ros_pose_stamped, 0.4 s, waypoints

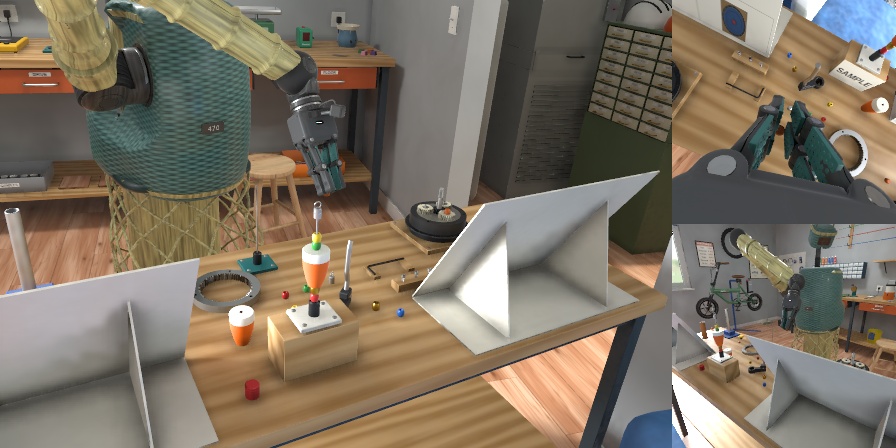R 652 42 189, 55 1 -84, 3 -100 0, 13. Camera 1502 -578 613, -72 54 -44, 58 81 5
pose: {position: {x: 0.6518, y: 0.0417, z: 0.1886}, orientation: {x: -0.958, y: -0.015, z: -0.286, w: 0.002}}
gripper: {position: 0.0126}

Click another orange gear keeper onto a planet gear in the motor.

pose: {position: {x: 0.6569, y: 0.2048, z: 0.1887}, orientation: {x: -0.956, y: -0.066, z: -0.286, w: 0.019}}
gripper: {position: 0.0065}
